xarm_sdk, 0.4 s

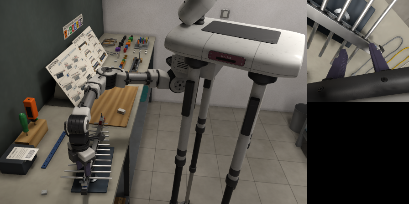R 370 587 137, 1 1 -100, -97 25 0, 44. Base. Camera -183 1115 917, 38 -76 -53, -88 -47 4
arm.set_servo_cartesian([369.7, 587.3, 136.9, -179.8, 0.5, -104.4])
arm.set_gripper_position(337)
base.move(0.0, 0.0, 0.0)

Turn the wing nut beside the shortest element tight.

arm.set_servo_cartesian([355.1, 618.3, 136.5, -179.8, 0.3, -94.2])
arm.set_gripper_position(341)
base.move(-0.1, 0.1, 0.0)
